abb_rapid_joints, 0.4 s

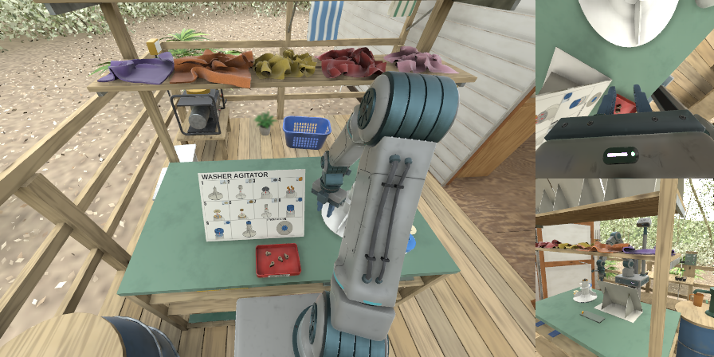R joints 17 27 5 121 -9 37 -135, 450 -97 182, -10 -3 -99, -76 -64 10, 31. Torso joints 612. Base. Camera 4 145 825, 70 -4 -71, -6 -100 0
MoveAbsJ [17.0,27.3,5.5,121.2,-8.7,37.5,-135.0], vmax, fine, tool0;
g_MoveTo 31.5;
Set_torso [611.7];
Set_base [0.0,0.0,0.0];

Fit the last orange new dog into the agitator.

MoveAbsJ [20.4,32.4,6.4,104.1,-5.4,44.4,-138.2], vmax, fine, tool0;
